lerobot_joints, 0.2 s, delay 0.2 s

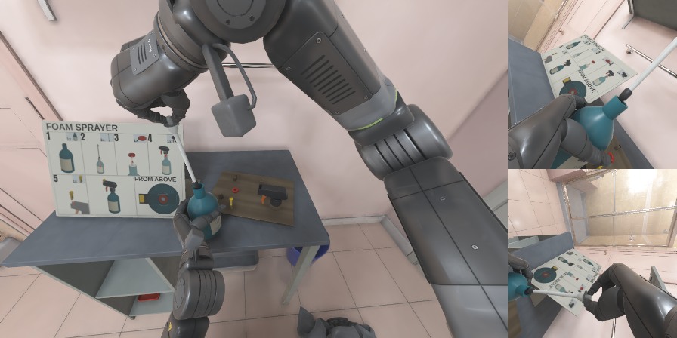R joints 114 13 -56 100 78 -80 -22, 467 85 371, 69 7 -72, -11 99 -1, 0, tips 15 36 124, 16 57 125, 7 45 63, -10 43 56, -22 42 51. L joints 11 -3 -36 129 -54 -65 119, 502 68 103, 89 -43 -18, -43 -90 -1, 73, tips 16 4 125, 22 -83 125, 5 -84 126, -12 -87 122, -27 -88 109. Torso joints 173. Base. Head -9 29. Camera 172 -14 485, 77 -13 -63, -15 -99 3
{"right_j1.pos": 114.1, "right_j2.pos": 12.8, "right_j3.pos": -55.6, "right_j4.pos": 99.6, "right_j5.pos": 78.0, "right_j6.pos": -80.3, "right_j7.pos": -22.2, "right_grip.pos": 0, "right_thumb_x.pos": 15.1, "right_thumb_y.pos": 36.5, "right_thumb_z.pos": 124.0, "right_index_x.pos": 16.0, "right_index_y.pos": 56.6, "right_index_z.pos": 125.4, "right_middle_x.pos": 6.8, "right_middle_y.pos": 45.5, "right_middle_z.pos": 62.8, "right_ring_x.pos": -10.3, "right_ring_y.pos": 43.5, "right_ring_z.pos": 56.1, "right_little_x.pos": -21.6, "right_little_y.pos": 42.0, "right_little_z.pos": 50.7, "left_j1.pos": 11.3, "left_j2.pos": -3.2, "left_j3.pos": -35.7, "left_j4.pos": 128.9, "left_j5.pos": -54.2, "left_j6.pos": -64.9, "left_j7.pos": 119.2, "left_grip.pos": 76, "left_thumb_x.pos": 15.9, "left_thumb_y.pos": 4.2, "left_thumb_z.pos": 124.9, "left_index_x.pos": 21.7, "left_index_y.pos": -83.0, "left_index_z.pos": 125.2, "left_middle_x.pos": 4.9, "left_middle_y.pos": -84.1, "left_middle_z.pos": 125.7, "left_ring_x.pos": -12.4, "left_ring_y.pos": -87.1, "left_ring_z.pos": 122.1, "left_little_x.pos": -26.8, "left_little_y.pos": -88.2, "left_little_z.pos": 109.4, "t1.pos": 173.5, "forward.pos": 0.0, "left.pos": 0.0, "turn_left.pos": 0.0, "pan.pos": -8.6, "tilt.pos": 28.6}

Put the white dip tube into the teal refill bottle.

{"right_j1.pos": 112.5, "right_j2.pos": 13.3, "right_j3.pos": -56.4, "right_j4.pos": 101.4, "right_j5.pos": 76.7, "right_j6.pos": -79.5, "right_j7.pos": -21.4, "right_grip.pos": 0, "right_thumb_x.pos": 16.6, "right_thumb_y.pos": 45.0, "right_thumb_z.pos": 121.2, "right_index_x.pos": 17.0, "right_index_y.pos": 48.3, "right_index_z.pos": 122.6, "right_middle_x.pos": 6.7, "right_middle_y.pos": 45.4, "right_middle_z.pos": 62.6, "right_ring_x.pos": -10.4, "right_ring_y.pos": 43.6, "right_ring_z.pos": 55.8, "right_little_x.pos": -21.1, "right_little_y.pos": 42.1, "right_little_z.pos": 50.7, "left_j1.pos": 11.1, "left_j2.pos": -2.9, "left_j3.pos": -35.4, "left_j4.pos": 128.8, "left_j5.pos": -53.7, "left_j6.pos": -64.9, "left_j7.pos": 119.3, "left_grip.pos": 60, "left_thumb_x.pos": 12.1, "left_thumb_y.pos": -33.3, "left_thumb_z.pos": 125.9, "left_index_x.pos": 20.2, "left_index_y.pos": -60.6, "left_index_z.pos": 121.3, "left_middle_x.pos": 4.4, "left_middle_y.pos": -71.9, "left_middle_z.pos": 123.6, "left_ring_x.pos": -12.8, "left_ring_y.pos": -82.9, "left_ring_z.pos": 122.1, "left_little_x.pos": -26.4, "left_little_y.pos": -84.6, "left_little_z.pos": 110.3, "t1.pos": 173.3, "forward.pos": -0.1, "left.pos": 0.1, "turn_left.pos": 0.0, "pan.pos": -8.7, "tilt.pos": 28.6}
